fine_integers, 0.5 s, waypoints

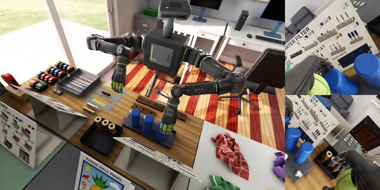R 428 -116 268, 0 -1 -100, 97 26 0, 53, tips 15 13 124, 21 81 125, 4 80 125, -12 81 122, -28 83 109. L 491 206 167, 0 0 -100, -99 -13 0, 66, tips 15 -6 125, 21 -87 125, 4 -88 126, -12 -88 122, -27 -88 109. Base. Camera 966 264 891, -63 -28 -72, -45 89 5
42823,-11630,26836,19056,24887,-46,5279,1541,1270,12443,2132,8053,12510,376,8046,12494,-1233,8095,12186,-2776,8271,10891,49124,20556,16693,23580,-20696,27,6646,1477,-622,12478,2097,-8750,12535,401,-8788,12554,-1240,-8775,12174,-2693,-8835,10943,0,0,0

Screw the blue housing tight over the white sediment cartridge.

42826,-11655,26800,18910,25023,-126,5291,1548,1278,12445,2129,8057,12508,381,8114,12484,-1230,8112,12188,-2785,8237,10888,49479,20567,16664,31106,-4371,15,6631,1469,-591,12456,2123,-8717,12538,399,-8769,12552,-1240,-8792,12175,-2715,-8963,10935,15,16,6
